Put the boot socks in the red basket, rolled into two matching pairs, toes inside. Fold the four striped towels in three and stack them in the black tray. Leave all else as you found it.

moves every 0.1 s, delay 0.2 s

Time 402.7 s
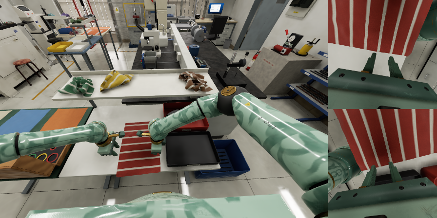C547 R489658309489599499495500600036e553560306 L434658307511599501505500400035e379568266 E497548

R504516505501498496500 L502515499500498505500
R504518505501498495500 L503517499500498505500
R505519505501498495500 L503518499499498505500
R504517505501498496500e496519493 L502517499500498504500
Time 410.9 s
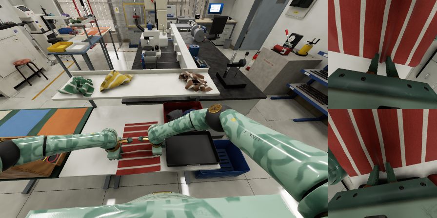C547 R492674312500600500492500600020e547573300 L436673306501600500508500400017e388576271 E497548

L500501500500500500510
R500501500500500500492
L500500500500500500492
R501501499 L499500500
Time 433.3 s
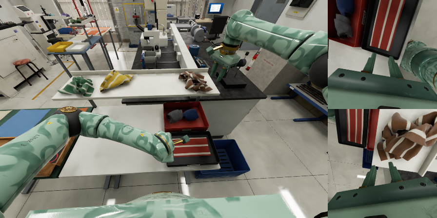C547 R568580370500600507454494588035e596530300 L509636302521592534508533406035e428572296 E497548

R499514504498500500500
R499521506497499500492
R499524507496499500500
R499524507496499500500
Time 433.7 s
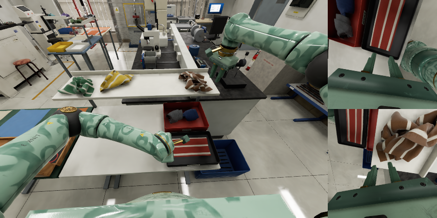C547 R568583371500600505454495588031e594531301 L509636302521592534508533406035e428572296 E497548

R499520505
R499516503
R500513501
R500510500500500500500
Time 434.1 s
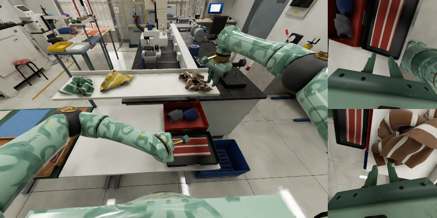C547 R568593374499600500453500588027e587537304 L509636301521592534508533406035e428572295 E497548

R500506500
R500504500
hold
hold
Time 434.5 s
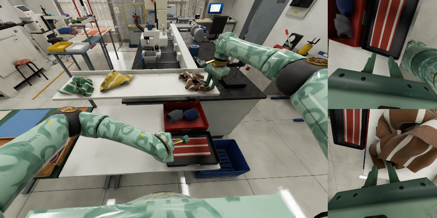C547 R568598375499600500452500588027e586540305 L509636302521592534508533406035e428572295 E497548

hold
hold
R500501499
hold
R500502499
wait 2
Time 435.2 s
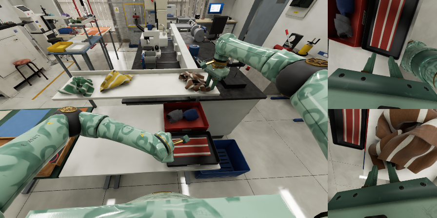C547 R568599375499600500452500588027e586540305 L509636302521592534508533406035e428572296 E497548

R500501500500500500493
R500501500500500500490
R500501500500500500492
hold
R500501499500500500497
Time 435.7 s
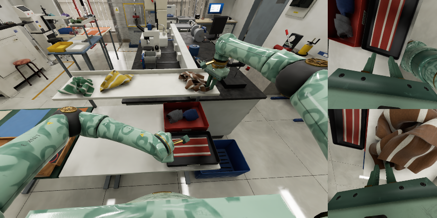C547 R568599375499600500452500588018e586540305 L509636302521592534508533406035e428572296 E497548

hold
hold
hold
R500501500500500500497
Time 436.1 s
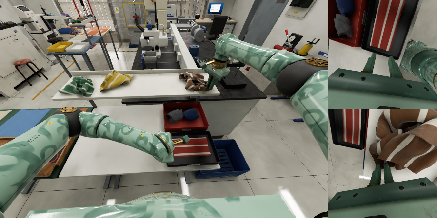C547 R568599375499600500453500588010e586540305 L509636302521592534508533406035e428572296 E497548

hold
hold
hold
R500500500500500500495
R499500499
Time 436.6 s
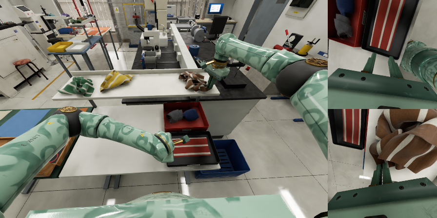C547 R568599375500600500453500588005e586540305 L509636302521592534508533406035e428572296 E497548

R499500499
hold
hold
hold
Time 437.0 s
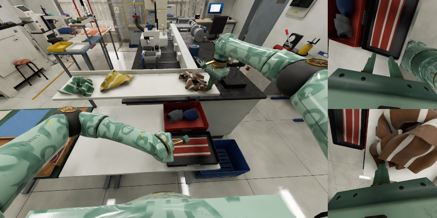C547 R568599375500600500453500588000e586540305 L509636302521592534508533406035e428572295 E497548

R500497500
R500495500500500500520
R499495501
R497496502500500500536
R497497504
R497498504
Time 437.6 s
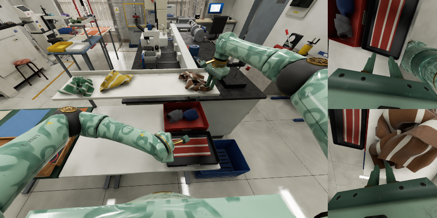C547 R568597375499600500453500588020e586540305 L509636302521592534508533406035e428572295 E497548

R498502502
R499504500
R501505499
R501504499
